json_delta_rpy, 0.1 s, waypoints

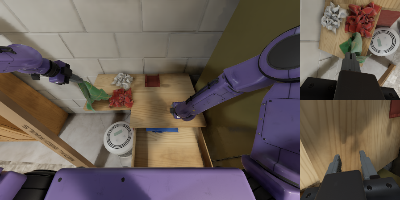R 465 -160 940, 53 4 -85, 85 6 53, 46. L 529 387 1147, 43 -21 -88, -90 -8 -43, 2. Base. Head 0 54. Camera 123 0 1530, 58 0 -81, 0 -100 0

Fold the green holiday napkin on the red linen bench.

{"right": {"position": {"x": -0.3, "y": 0.1, "z": 1.0}, "rotation": {"roll": 0.0, "pitch": 0.0, "yaw": 0.5}}, "left": {"position": {"x": 0.0, "y": 0.0, "z": 40.0}, "rotation": {"roll": -4.7, "pitch": -2.8, "yaw": -5.3}, "grip": 0.00}, "head": {"pan": 0.0, "tilt": -0.1}}
